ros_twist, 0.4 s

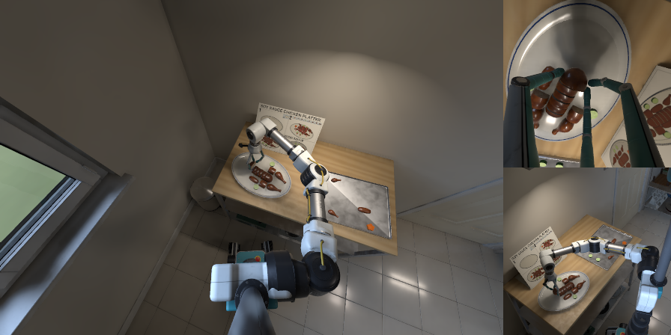R 648 -47 64, 0 0 -100, 81 -59 0, 38, tips 0 -58 201, 8 4 200, -9 5 199. Base. Camera 65 -8 1036, 48 -2 -87, -4 -100 0

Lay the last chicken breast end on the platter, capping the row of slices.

twist: {linear: {x: -0.002, y: 0.000, z: -0.060}, angular: {x: 0.00, y: 0.00, z: 0.00}}
gripper: {position: 0.023}
thumb: {thumb_x: 0.000, thumb_y: 0.000, thumb_z: 0.000}
index: {index_x: 0.000, index_y: 0.000, index_z: 0.000}
middle: {middle_x: 0.000, middle_y: 0.000, middle_z: 0.000}
cmd_vel: {linear: {x: 0.000, y: 0.000}, angular: {z: 0.000}}
